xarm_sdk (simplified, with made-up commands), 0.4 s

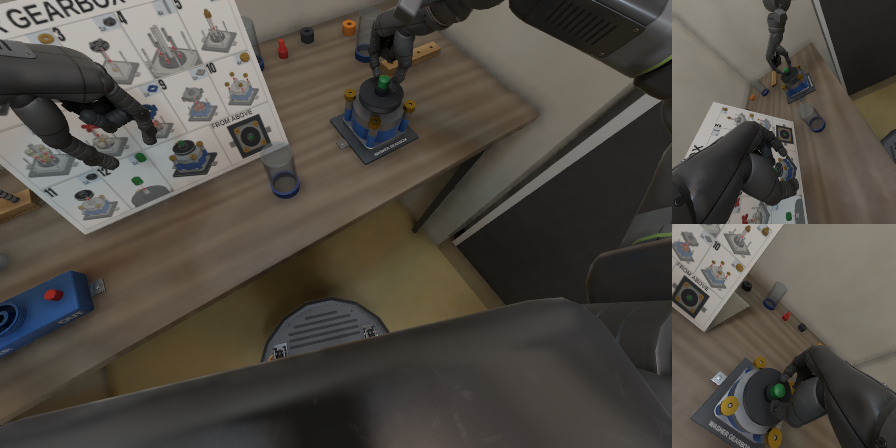R 533 -203 133, 0 -1 -100, 91 42 0, 17, tips 15 24 125, 15 69 126, 7 45 70, -10 41 62, -21 39 58. L 379 188 197, 1 0 -100, -59 81 -1, 21, tips 15 -21 125, 15 -72 126, 6 -43 74, -10 -40 66, -21 -39 60. Base. Head -12 59. Camera 119 -14 450, 39 -11 -91, -20 -98 3
right.set_servo_cartesian([533.3, -203.3, 132.6, -179.8, 0.5, 114.9])
right.set_gripper_position(154)
right.move_thumb(14.6, 24.3, 124.7)
right.move_index(15.5, 68.7, 125.8)
right.move_middle(6.7, 44.7, 70.5)
right.move_ring(-10.2, 41.0, 62.5)
right.move_little(-21.3, 39.0, 58.4)
left.set_servo_cartesian([378.8, 187.9, 197.1, -179.7, 0.1, -143.7])
left.set_gripper_position(189)
left.move_thumb(14.6, -21.3, 124.7)
left.move_index(15.3, -72.1, 125.6)
left.move_middle(5.8, -43.2, 74.2)
left.move_ring(-9.6, -39.8, 65.8)
left.move_little(-21.3, -39.2, 59.5)
base.move(0.0, 0.0, 0.0)
head.move(-11.9, 58.9)

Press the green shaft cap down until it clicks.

right.set_servo_cartesian([533.4, -203.0, 135.5, -179.8, 0.5, 114.9])
right.set_gripper_position(147)
right.move_thumb(14.8, 24.4, 124.7)
right.move_index(15.4, 68.6, 125.8)
right.move_middle(6.0, 43.3, 73.6)
right.move_ring(-10.1, 39.9, 65.8)
right.move_little(-21.3, 39.1, 59.6)
left.set_servo_cartesian([378.9, 188.1, 197.1, -179.7, 0.1, -143.7])
left.move_thumb(14.7, -21.1, 124.7)
left.move_index(15.2, -71.9, 125.5)
left.move_middle(5.7, -43.3, 74.4)
left.move_little(-21.1, -39.2, 60.1)
base.move(0.2, -0.1, 0.0)
